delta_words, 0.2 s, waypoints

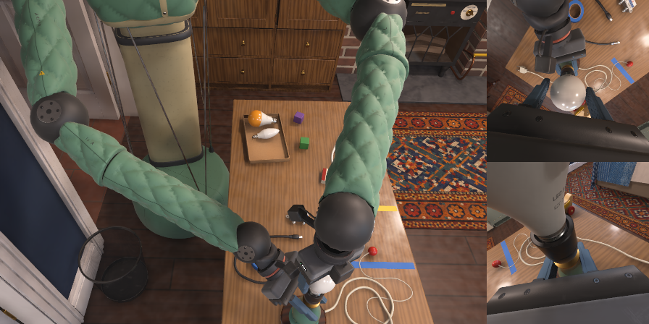R 171 821 282, 70 53 -47, -56 0 -83, 35. L 158 684 292, 0 100 0, 88 0 47, 68. Base. Camera 930, 1 76 65, 100 -1 0

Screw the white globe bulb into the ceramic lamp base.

R right 0 tipaway 0 close 4 L left 1 ccw 27 B500500500
